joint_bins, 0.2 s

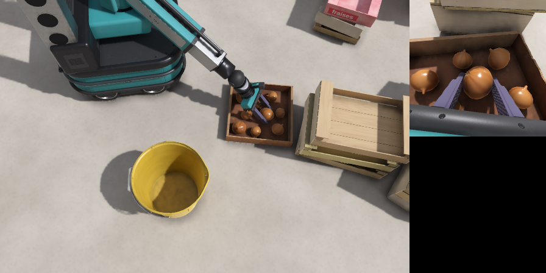R joints 39 61 110 12 -20 164, 625 -438 34, 55 -35 -76, -54 -84 0, 60. Torso joints 26. Camera 221 -1122 1452, 6 40 -91, 99 -15 0

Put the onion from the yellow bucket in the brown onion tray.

128 128 128 128 128 128 158 128
